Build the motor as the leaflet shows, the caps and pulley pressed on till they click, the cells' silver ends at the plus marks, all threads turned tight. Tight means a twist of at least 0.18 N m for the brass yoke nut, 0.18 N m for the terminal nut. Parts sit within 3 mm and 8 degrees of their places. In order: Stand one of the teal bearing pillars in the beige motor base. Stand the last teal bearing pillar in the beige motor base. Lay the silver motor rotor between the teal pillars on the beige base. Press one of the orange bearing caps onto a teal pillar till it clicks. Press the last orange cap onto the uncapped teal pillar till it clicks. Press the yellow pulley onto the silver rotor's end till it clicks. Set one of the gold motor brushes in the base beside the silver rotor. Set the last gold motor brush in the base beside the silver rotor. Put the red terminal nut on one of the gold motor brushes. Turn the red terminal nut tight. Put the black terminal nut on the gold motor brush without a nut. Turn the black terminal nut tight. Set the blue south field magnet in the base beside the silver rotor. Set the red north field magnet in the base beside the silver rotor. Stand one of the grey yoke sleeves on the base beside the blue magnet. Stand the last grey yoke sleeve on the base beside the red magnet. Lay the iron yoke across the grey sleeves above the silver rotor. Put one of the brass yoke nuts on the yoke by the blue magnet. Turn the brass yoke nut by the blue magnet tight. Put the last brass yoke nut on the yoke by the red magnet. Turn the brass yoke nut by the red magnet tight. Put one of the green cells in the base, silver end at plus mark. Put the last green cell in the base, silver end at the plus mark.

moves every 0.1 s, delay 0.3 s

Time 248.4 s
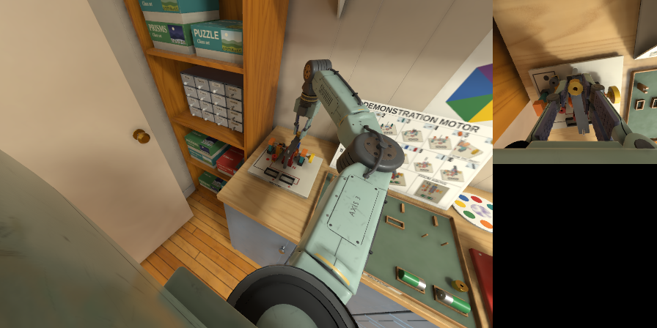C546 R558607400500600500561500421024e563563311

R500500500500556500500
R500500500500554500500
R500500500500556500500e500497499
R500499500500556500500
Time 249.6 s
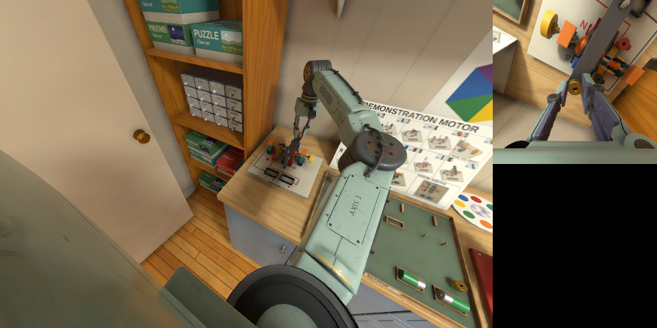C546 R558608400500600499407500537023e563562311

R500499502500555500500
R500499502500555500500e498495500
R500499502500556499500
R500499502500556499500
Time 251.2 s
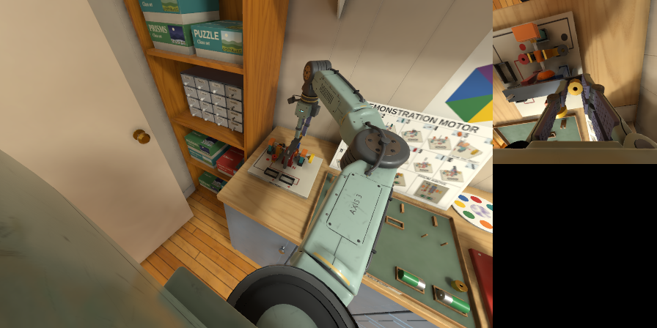C546 R558608400499600500556500583030e563560311

R500500500500445500500e500500501
R501500500500445500500
R500499500500444500500
R500501500500444500500e500501500
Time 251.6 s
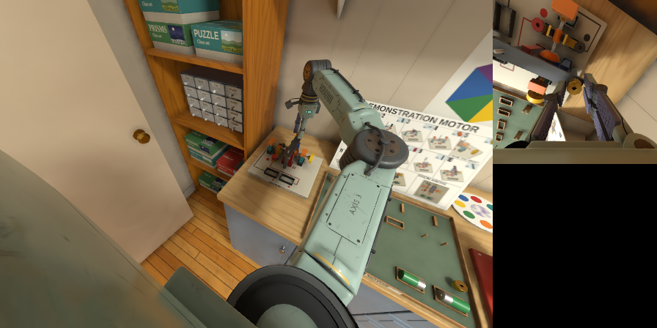C546 R558608400500600500490500600030e563561311

R500500500500445500500
R500499500500444500500
R500500500500445500500e500501501
R500501500500444500500
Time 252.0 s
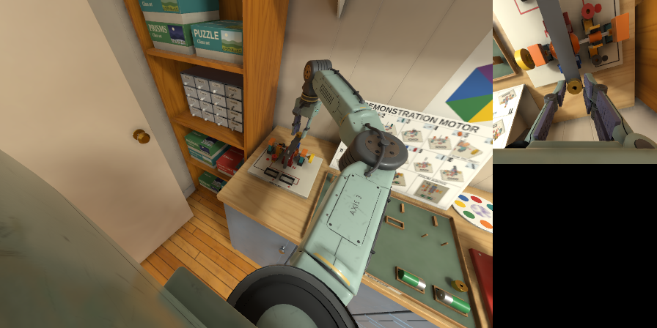C546 R558607400500600500414500551030e563562311

R500500500500445500500
R500500500500444500500e499500501
R500500500500445500500
R500500500500445500500
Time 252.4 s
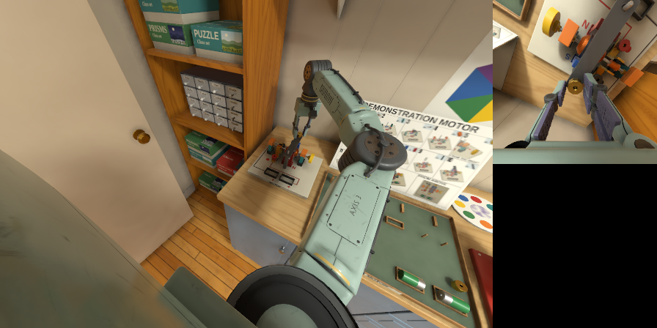C546 R558608400500600500402500481030e563563311

R500500500500445500500e500500500
R500500500500444500500
R500500500500445500500
R500501500500446500500e500500500
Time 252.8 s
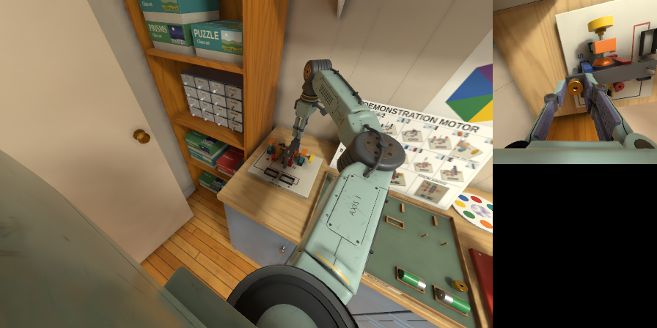C546 R558608400500600499457499410030e563563312

R500500500500445500500
R500499500501444500500
R500500500500446500500e501501498
R501500500500454500500
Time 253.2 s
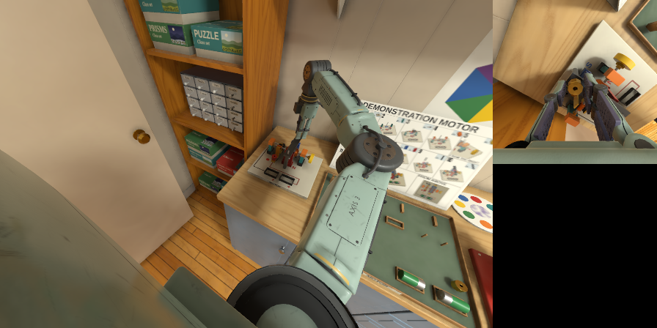C546 R558608400500600499528499404030e563563312

R500499501500468500487
R500500500500493500500
R499500500500521500500e500497499
R500500500500540500500
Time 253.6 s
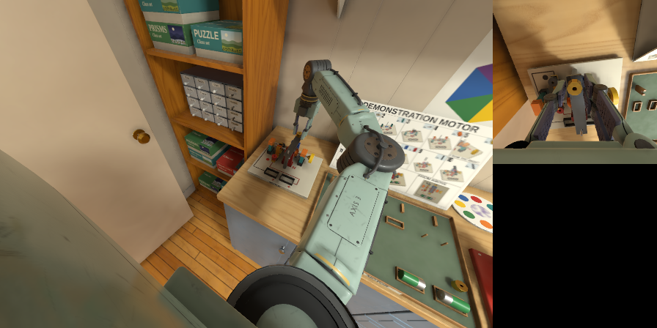C546 R558607400500600500585500447030e563564312

R500500500500551500500
R500500500500555500500e500499499
R499500500500555500490
R500500500500555500500e500498500
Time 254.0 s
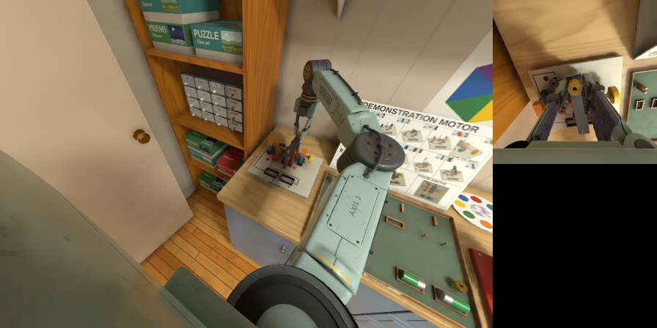C546 R558607400500600500561500421024e563564312

R499500501500555500500
R499500501500556500500e499498500
R499500501500556500500
R500500501500554500500
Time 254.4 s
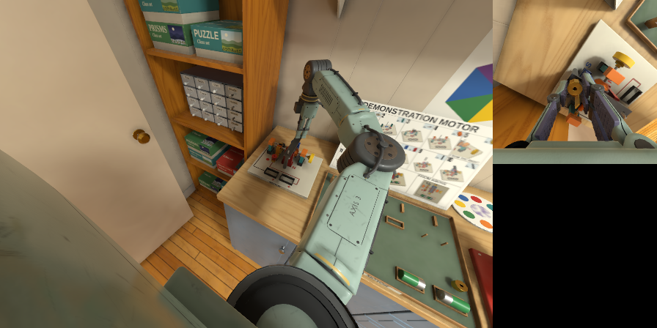C546 R558608400500600500483500401023e563564311

R500500501500555500500e499498501
R500500502500555500500
R500500502500556500500e499497499
R500500502501556500500
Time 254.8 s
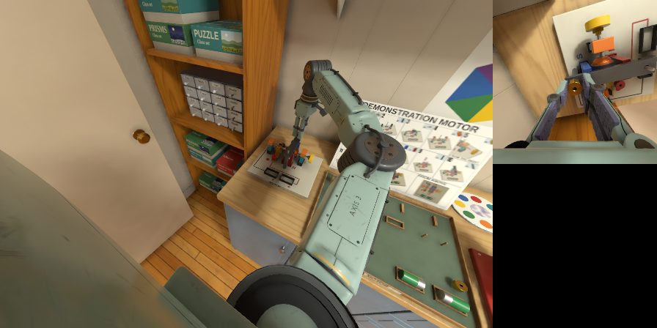C546 R558607400500600499410500456023e563563311

R500500502501556500500
R500500502501556499500e500497500
R501500502500556499500
R501500502500554500500
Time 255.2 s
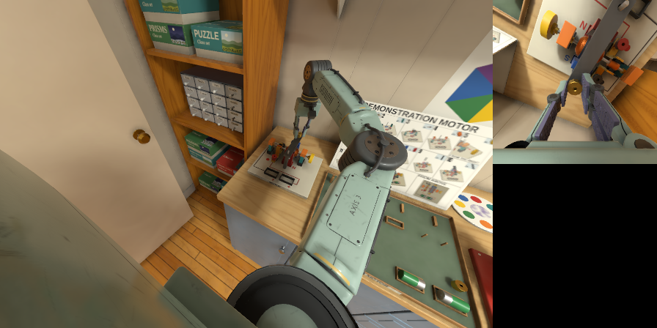C546 R558608400499600500404500526023e563563311

R501500502500556499500e499497498
R501500501500556499500
R501500501500556499500
R501500501500555499500e499496499
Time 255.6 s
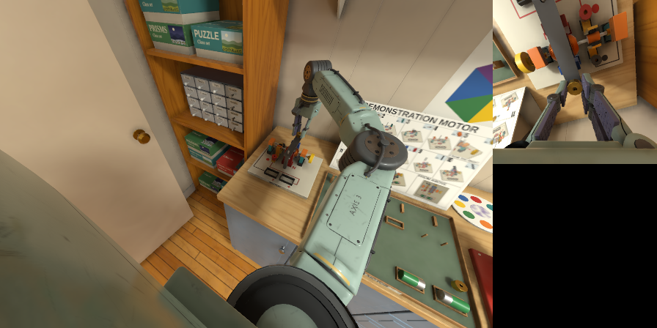C546 R558608400499600500454500589023e563562311

R501499501500554499500
R501499501500547499500
R501499501500533500510
R501499500500506500507
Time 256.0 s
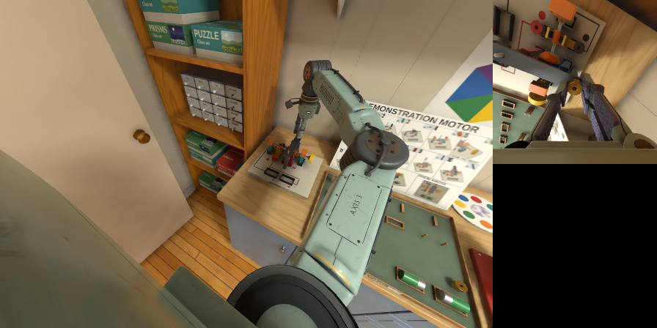C546 R558608400500600500544500590023e563561311

R501499500500479499500e500498499
R500501500500460500500
R500500500500450500500e500501500
R500500500500446500500
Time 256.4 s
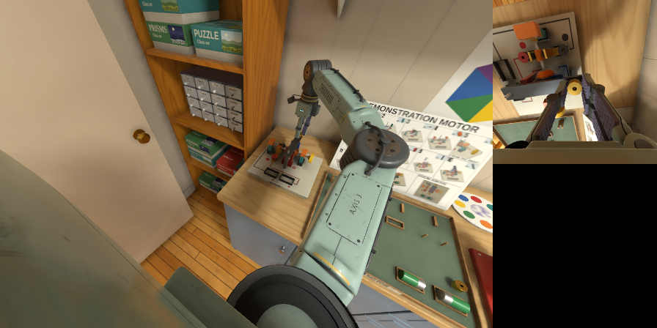C546 R558607400500600500560500580030e563561311

R500500500500445500500e500501500
R500500500500444500500
R500500500500445500500
R500501500500444500500e500501500
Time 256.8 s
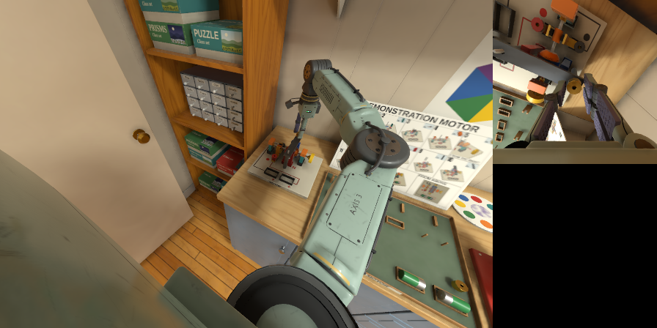C546 R558607400500600500490500600030e563561311

R500500500500445500500
R500499500500446500500
R500500500500445500500e500501500
R500500500500444500500
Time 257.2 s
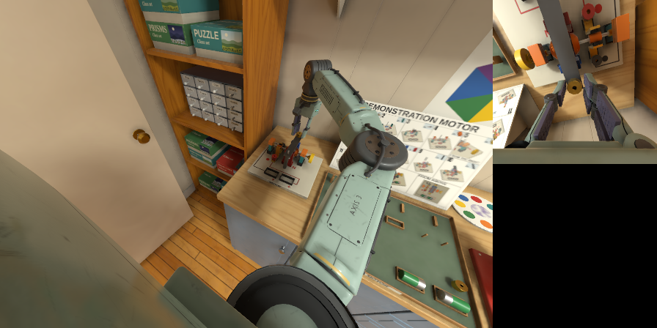C546 R558607400500600500419500559030e563562311

R500500500500445500500e500500499
R500500500500444500500
R500500500500444500500
R500500500500445500500e500501499
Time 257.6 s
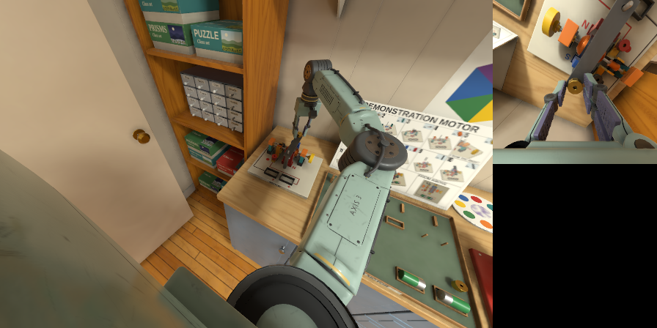C546 R558607400499600500402499481030e563563311

R500501500500446500500
R500500500500444500500e499499501
R500500500500444500500
R500500500501444500500
